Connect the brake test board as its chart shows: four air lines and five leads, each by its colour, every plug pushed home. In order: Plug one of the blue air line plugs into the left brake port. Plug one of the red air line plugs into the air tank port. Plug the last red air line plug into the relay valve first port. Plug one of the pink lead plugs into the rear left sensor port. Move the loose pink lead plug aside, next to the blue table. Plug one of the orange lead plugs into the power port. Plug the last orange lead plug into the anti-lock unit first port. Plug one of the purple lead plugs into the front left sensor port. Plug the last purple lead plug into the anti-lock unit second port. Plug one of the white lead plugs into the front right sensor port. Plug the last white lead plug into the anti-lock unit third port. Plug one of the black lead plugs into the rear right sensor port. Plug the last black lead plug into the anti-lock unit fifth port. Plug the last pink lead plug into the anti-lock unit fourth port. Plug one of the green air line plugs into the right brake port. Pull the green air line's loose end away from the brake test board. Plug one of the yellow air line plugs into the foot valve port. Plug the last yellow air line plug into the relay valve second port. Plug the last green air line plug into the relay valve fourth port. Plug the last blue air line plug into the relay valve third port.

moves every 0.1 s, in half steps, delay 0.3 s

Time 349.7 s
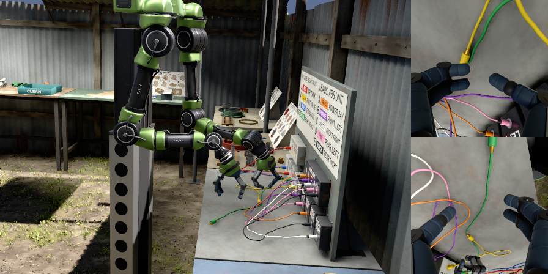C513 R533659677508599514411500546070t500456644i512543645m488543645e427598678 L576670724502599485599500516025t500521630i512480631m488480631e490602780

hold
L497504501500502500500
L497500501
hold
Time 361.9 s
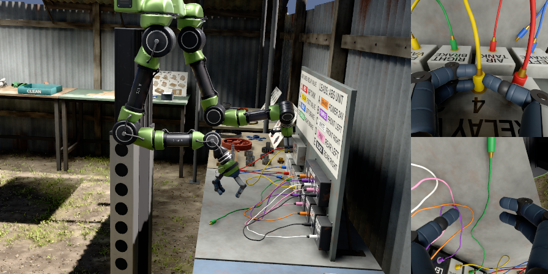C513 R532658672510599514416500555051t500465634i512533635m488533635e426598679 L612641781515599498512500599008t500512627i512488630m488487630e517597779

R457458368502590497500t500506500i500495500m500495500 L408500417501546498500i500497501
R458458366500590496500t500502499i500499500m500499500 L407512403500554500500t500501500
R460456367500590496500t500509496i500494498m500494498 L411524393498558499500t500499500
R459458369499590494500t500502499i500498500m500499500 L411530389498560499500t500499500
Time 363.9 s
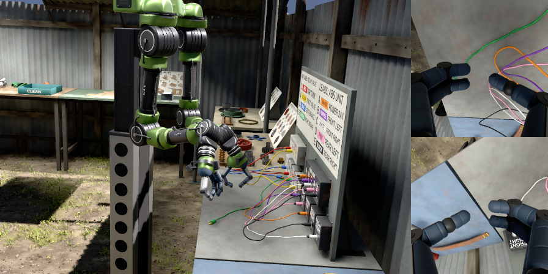C513 R513639611524596489542500591024t500479629i512520631m488520630e443601689 L538660694498598482599500489024t500521630i512480631m488480631e484603785

L431540403497550501500
L439544415497546501500
L455548437497534501500
L471550459497522501500
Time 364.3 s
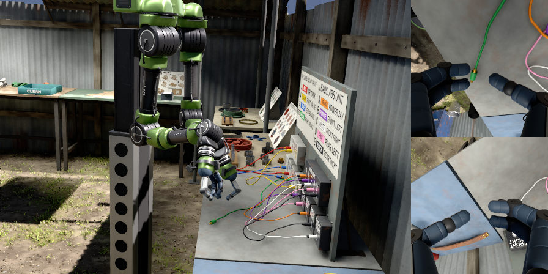C513 R513639611524596489542500591024t500479629i512520631m488520630e443601689 L525667676491598483590500456024t500521630i512480631m488480631e487602776

L484536481
hold
L497504501
hold
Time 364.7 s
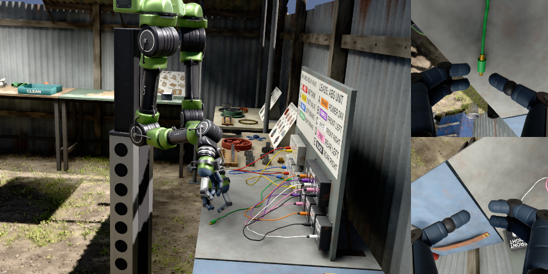C513 R513639611524596489542499591024t500479629i512520631m488520630e443601689 L517676665488598484580500440024t500521630i512480631m488480631e489601767

hold
hold
hold
R500498504 L503498502
hold
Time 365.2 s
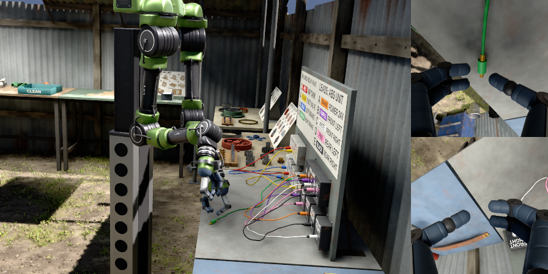C513 R513639611524596489542499591024t500479629i512520631m488520630e443601689 L517677665488598484579500439024t500521630i512480631m488480631e489601765

hold
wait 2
L498518499504500498500
L498538496505500496500
L497552493505500496500
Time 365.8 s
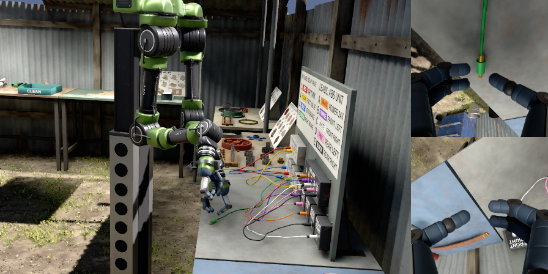C513 R514639611524596489542499591024t500479629i512520631m488520630e443601689 L517677665488598484579500439024t500521630i512480631m488480631e489601765

L498552496505500496500
L498536499
hold
hold
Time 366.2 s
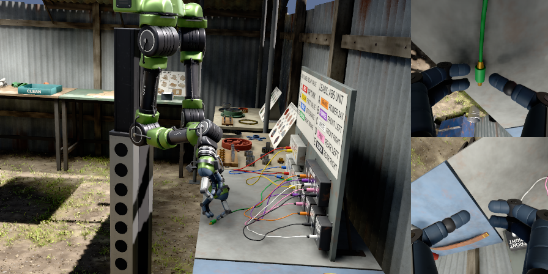C513 R514639611524596489542499591024t500479629i512520631m488520630e443601689 L517683664490599486579500439024t500521630i512480631m488480631e490600762

hold
hold
hold
Lt500495500i500505500m500505500
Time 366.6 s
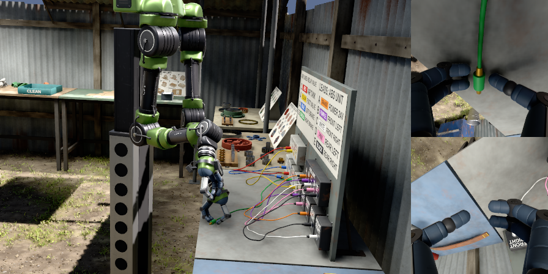C513 R514639611524596489542499591024t500479629i512520631m488520630e443601689 L517687663491599487579500439024t500521629i512480630m488480631e490599759

hold
Lt500495500m500505500
Lt500496500i500504500m500505500
Lt500496501i500504501m500505500
Lt500498501i500504501m500502500
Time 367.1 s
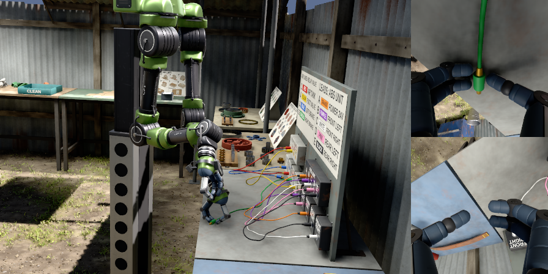C513 R514639611524596489542499591024t500479629i512520631m488520630e443601689 L517687663491599487579500439016t500517629i512484630m488484631e490599759

Lt500501500i500499500
Lt500493495i500505497m500506496
Lt500486490i500510494m500512493
Lt500481486i500514492m500515491
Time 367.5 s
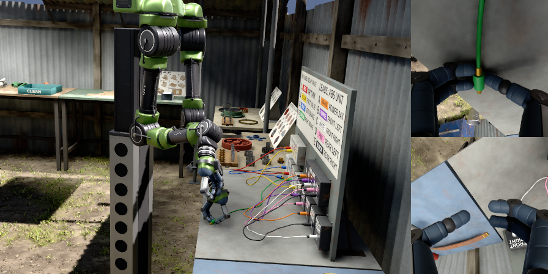C513 R514639611524596489542499591024t500479629i512520631m488520630e443601689 L517686663491599487579500439011t500514630i512487631m488486631e490599759

L501484506500498500500t500483488
L503460507
L513432517500488500500
L526416537500472500500
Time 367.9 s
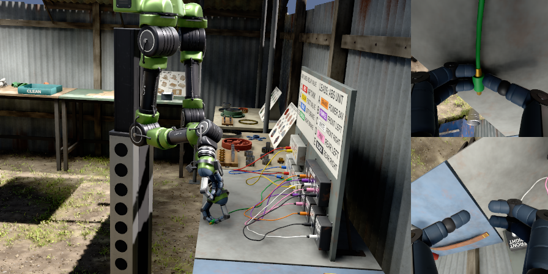C513 R514639611524596489542499591024t500479629i512520631m488520630e443601689 L517687663491599488579500439007t500511627i512488629m488487630e490599759

L543410560500456500500
L553410573500446500500
L562410583500440500500
L569412590500438500500
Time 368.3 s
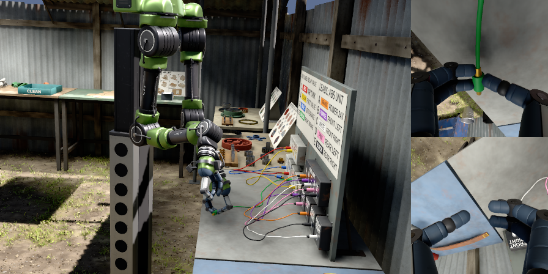C513 R514639611524596490542499591024t500479629i512520631m488520630e443601689 L520676667492599487585500447007t500511626i512488629m488487630e490600764

L573414595503434499500
L577418600503432499500
L579422603503432499500
L582426607503432499500
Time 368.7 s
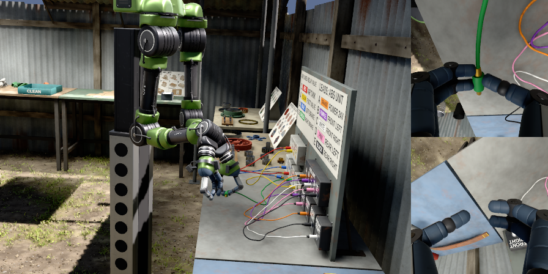C513 R514639611524596489542499591024t500479629i512520631m488520630e443601689 L531661681496599484598500479007t500511626i512488629m488487630e488602774

L584434608503432499500
L586442612503430499500
L589452614502430501500
L593462616502430501500
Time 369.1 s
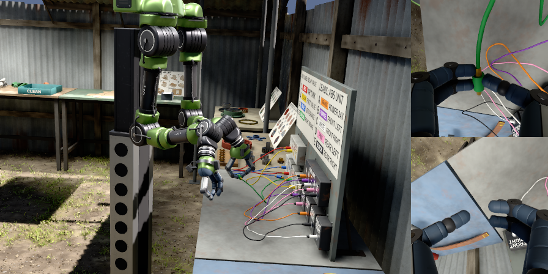C513 R514639611524596489542499591024t500479629i512520631m488520630e443601689 L545648698503599485598500519007t500511626i512488629m488487630e487602779

L594472617503432499500
L595484620503432499500
L593494619503432499500
L594502617503432499500
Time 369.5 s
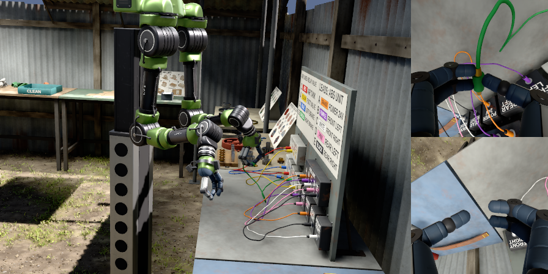C513 R514639611524596489542499591024t500479629i512520631m488520630e443601689 L561640717507599487583501556007t500511626i512488629m488487630e488603780

L593506612503434499500
L591508604502438501500
L587510591502444501500
L585510579502448501500
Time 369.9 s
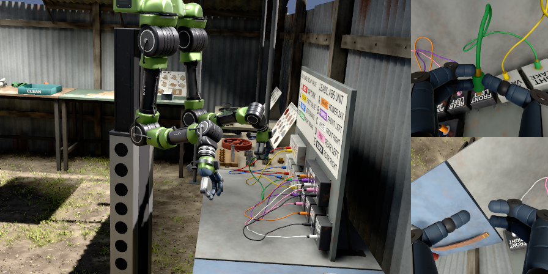C513 R514639611524596489542499591024t500479629i512520631m488520630e443601689 L577639737511599492554501584007t500511626i512488629m488487630e493602778

R497498501 L580508561503458499500
L572506540503472499500
L553504521
L530502509
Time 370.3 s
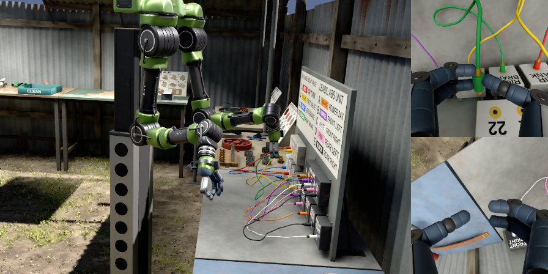C513 R514639611524596489542500591024t500479629i512520631m488520630e443601689 L593641752512599496524501597007t500511626i512488629m488487630e503600775

hold
hold
hold
hold
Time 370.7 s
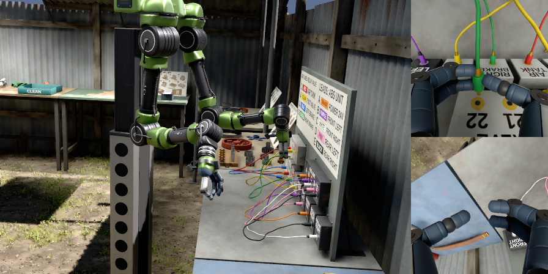C513 R514639611524596489542500591024t500479629i512520631m488520630e443601689 L601642755512599498515500599007t500511626i512488629m488487630e513598773

L508498498
L519498495499502497500
L525498494
L523498498
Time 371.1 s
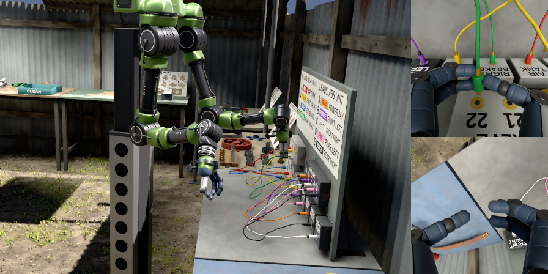C513 R513639611524596489542500591024t500479629i512520631m488520630e443601689 L601642756513599498515500599007t500511626i512488629m488487630e513598773

L519498500
L518496502
L516496501
L517496499
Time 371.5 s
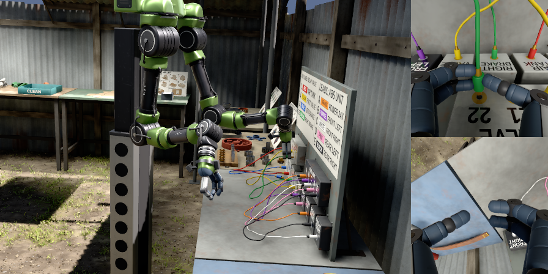C513 R514639611524596489542500591024t500479629i512520631m488520630e443601689 L606642755514599498516500599007t500511626i512488629m488487630e515597772

L520498498
L526496500
L526496500
L526496500
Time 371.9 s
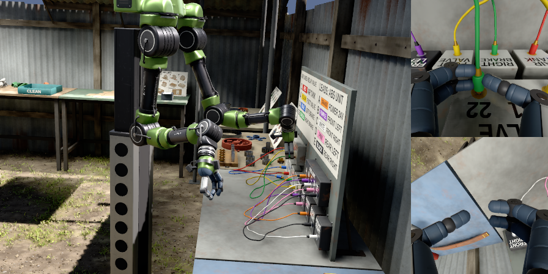C513 R513639611524596489542500591024t500479629i512520631m488520630e443601689 L608641754514599498516500599007t500511626i512488629m488487630e518595771

L524494499
hold
L517496499
L514500500
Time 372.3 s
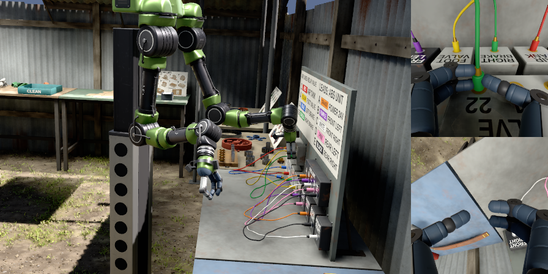C513 R513639611524596489542499591024t500479629i512520631m488520630e443601689 L611641754514599498516500599007t500511626i512487630m488487630e521594770

L510500499
L503500499
L498498499
L496498500
L494498501
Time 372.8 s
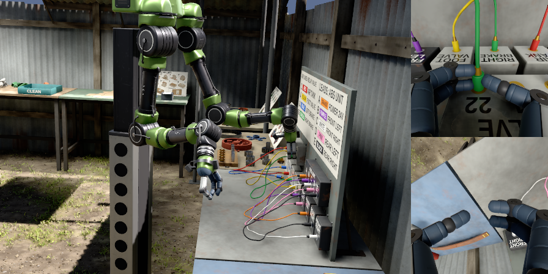C513 R513638611524596489542499591024t500479629i512520631m488520630e443601689 L611641755514599498516500599007t500511626i512487630m488487630e521594770

L496498500
L496498500
hold
hold
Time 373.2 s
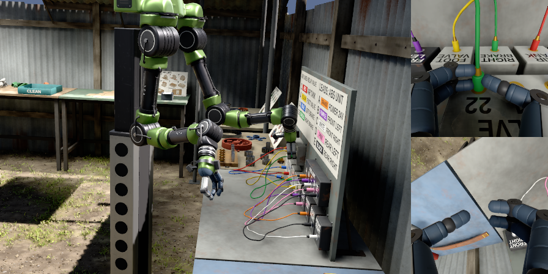C513 R514639611524596489542500591024t500479629i512520631m488520630e443601689 L611641755514599498516500599007t500511626i512487630m488487630e520595770

Lt500487492i500512494m500513493
Lt500496497i500504497m500506496
Lt500506502i500496500m500497499
Lt500510503i500493500m500493500
Lt500510504i500492501m500493501
Li500495501
Lt500502501
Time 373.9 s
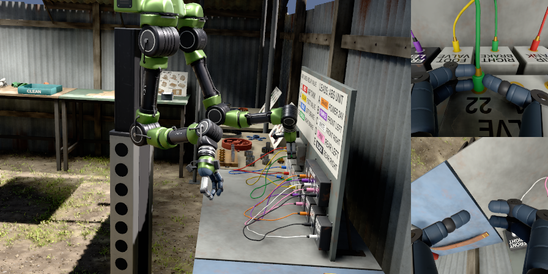C513 R514639611524596489542500591024t500479629i512520631m488520630e443601689 L611641754514599498516500599009t500513627i512487630m488486630e520595770

Lm500499500
L485490502m500501500
L463472503
L429460505
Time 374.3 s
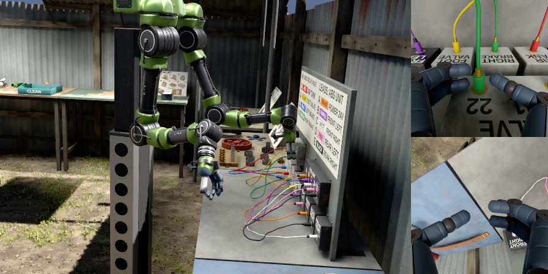C513 R513639611524596489542500591024t500479629i512520631m488520630e443601689 L610641754514599498516500599025t500522630i512480631m488480631e520595770

L397456507
L379470528499502497500
L386490563m500499500
L411508605499502497500
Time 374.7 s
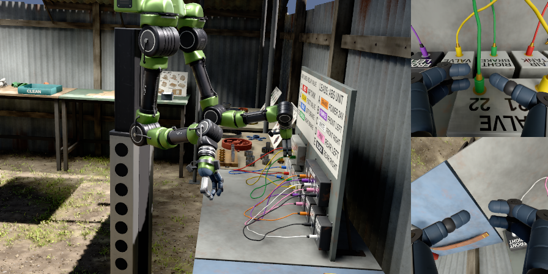C513 R514639611524596489542500591024t500479629i512520631m488520630e443601689 L603637755514599498516500599024t500522630i512480631m488480631e516596772

L445518638
L472524655499502497500
L491526662
L503530662
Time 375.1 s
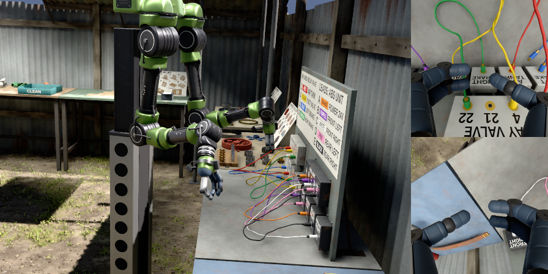C513 R513639611524596489542499591024t500479629i512520631m488520630e443601689 L585635766516599497517500599025t500522630i512480631m488480631e498602779

L511534660502500497500
L524546651502502497500
L540562637501502494500
L555582605
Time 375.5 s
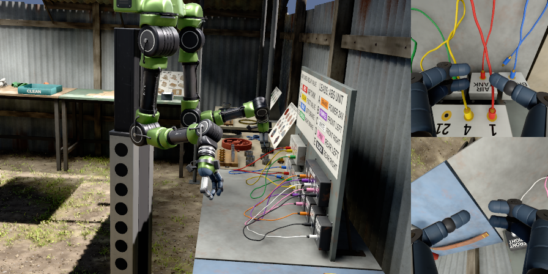C513 R514639611524596489542500591024t500479629i512520631m488520630e443601689 L584640793517599496518501598025t500522630i512480631m488480631e488603784

L565600562
L560602525500500496500
L543592506
L523568498
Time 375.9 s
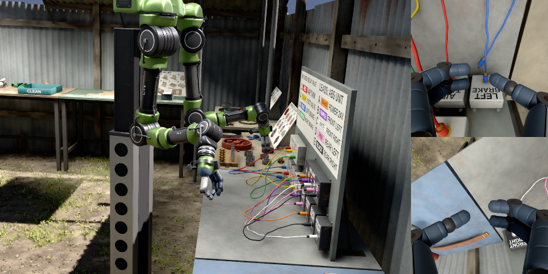C513 R513639611524596489542499591024t500479629i512520631m488520630e443601689 L591651815519598496519501598025t500522630i512480631m488480631e492602786

L507538497
hold
L498502499
hold
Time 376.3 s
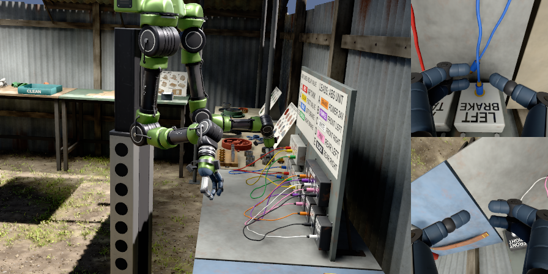C513 R514639611524596489542500591024t500479629i512520631m488520630e443601689 L599666817520598496519501598025t500522630i512480631m488480631e499602787

hold
hold
hold
L497516501
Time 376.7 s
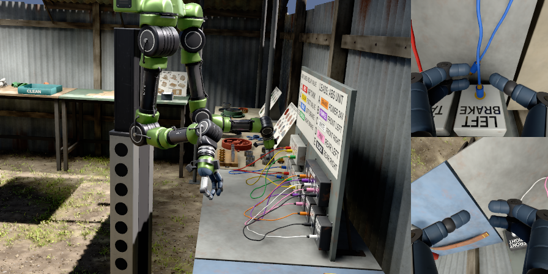C513 R513639611524596489542500591024t500479629i512520631m488520630e443601689 L599667816520598496519500598025t500522630i512480631m488480631e500601787

L497534501
L500550500
L503554499500502500500
L511546497500512500500
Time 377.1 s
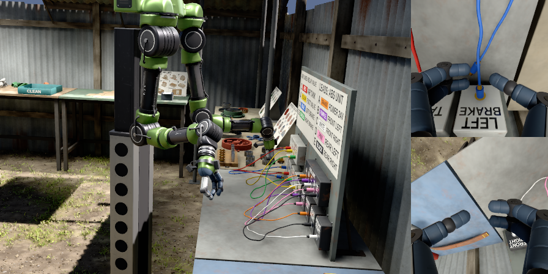C513 R514639611524596489542500591024t500479629i512520631m488520630e443601689 L599669816520598496519500598025t500522630i512480631m488480631e500601787

L518534494501524498500
L524520491501532498500
L525514490501534498500
L527510491501534498500
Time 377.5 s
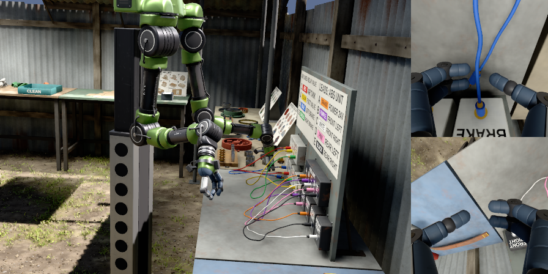C513 R514639611524596489542500591024t500479629i512520631m488520630e443601689 L600677816520598495523500597025t500522630i512480631m488480631e502601788

L526512492501532498500
L523516493500526500500
L517522492500520500500
L511526493
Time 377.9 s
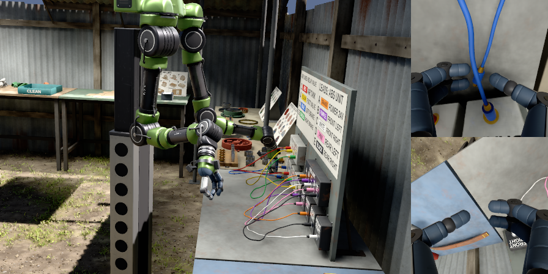C513 R513639611524596489542500591024t500479629i512520631m488520630e443601689 L605680815519598492541500591025t500522630i512480631m488480631e505600788

L506528494
L501520498
L500510500
hold
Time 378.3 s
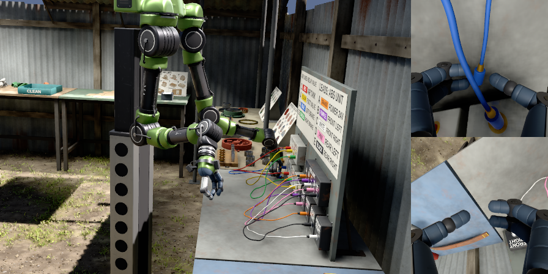C513 R514639611524596489542500591024t500479629i512520631m488520630e443601689 L608684813518598490551500586025t500522630i512480631m488480631e509599789

hold
hold
Lt500495500i500504501m500504500
Lt500494500m500505500
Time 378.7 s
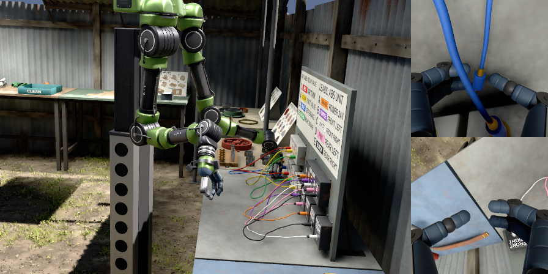C513 R513639611524596489542500591024t500479629i512520631m488520630e443601689 L608686813518598490551499586025t500522630i512480630m488480631e510599789

Li500505501m500505500
Lt500494500i500505500m500505500
Lt500494500i500505500m500505500
L497500501t500499499i500505500m500501499
Li500505500m500500499
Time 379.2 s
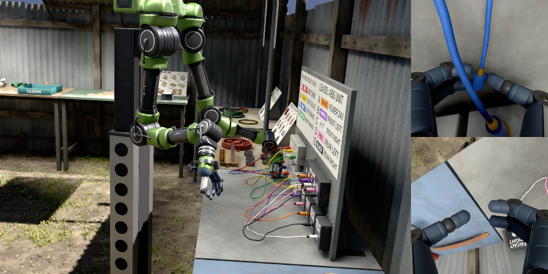C513 R513639611524596489542500591024t500479629i512520631m488520630e443601689 L608686813518598490551499586016t500517630i512484631m488484631e510599789

Lt500492495i500504497m500507496
Lt500484490i500508495m500512494
Lt500479485i500512492m500516492
L496498502i500513492
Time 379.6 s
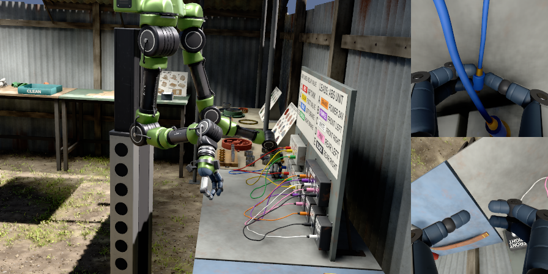C513 R513639611524596489542500591024t500479629i512520631m488520630e443601689 L608686813518598490551499586011t500515630i512488631m488485631e510599789

L484494507500498500500t500483488m500516491
L470490514500494500500
L459486521500492500500
L451486526502492501500
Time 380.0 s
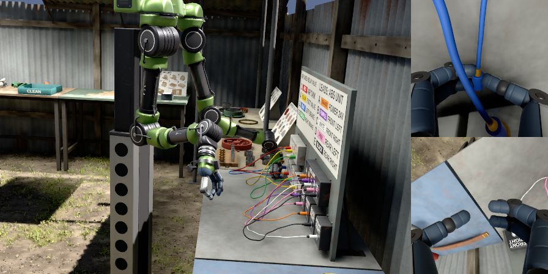C513 R514639611524596489542500591024t500479629i512520631m488520630e443601689 L608686813518598490551499586006t500510627i512488630m488486631e510599789

L448488534502492501500
L445492539501490503500
L444496545501490503500
L444498548501490503500
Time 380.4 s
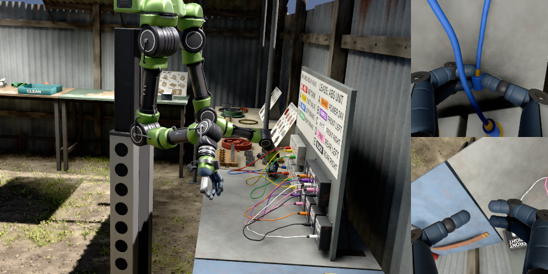C513 R514639611524596489542500591024t500479629i512520631m488520630e443601689 L602685816518598491548499588006t500510627i512488630m488486631e504601789

L443502547501490503500
L447504545502488501500
L450510535502488501500
L459514529502488501500
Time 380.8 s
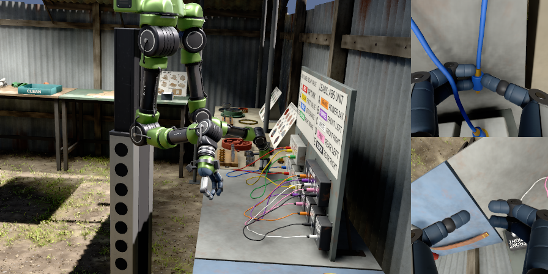C513 R513639611524596489542500591024t500479629i512520631m488520630e443601689 L593684824517598492543500590006t500510627i512488630m488486631e498602788

L471510517
hold
hold
hold
